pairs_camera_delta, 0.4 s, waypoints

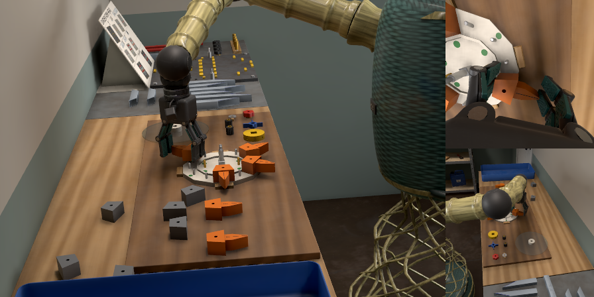R -103 8 1778, 7 93 36, -89 -11 45, 80. Camera 704, -6 -93 -36

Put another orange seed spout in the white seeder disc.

position x=+0 y=+8 z=+4 grip=-10
